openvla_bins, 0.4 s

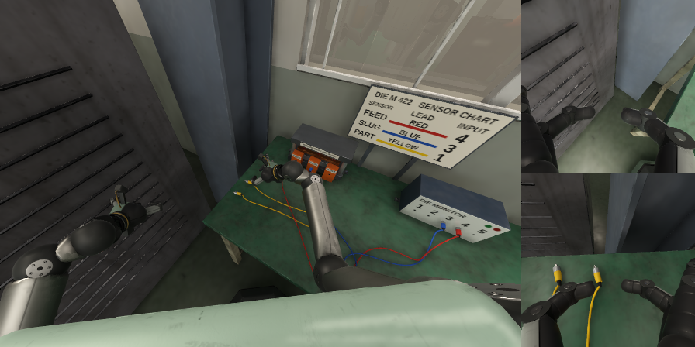R -18 1 818, -57 4 82, 56 -72 42, 32, tips 0 -26 129, 23 102 130, 0 24 131, -23 103 129. L -408 109 623, -13 -16 98, 99 -2 13, 31, tips 0 25 129, 23 -102 129, 0 -24 131, -23 -103 129. Base. Camera 719, 0 -63 -77

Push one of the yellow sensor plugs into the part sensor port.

112 147 146 130 96 94 65 128 128 128 128 128 128 128 128 128 128 128 128 128 128 128 128 128 128 64 128 128 128 128 128 128 128 128 128 128 128 128 128 128 128
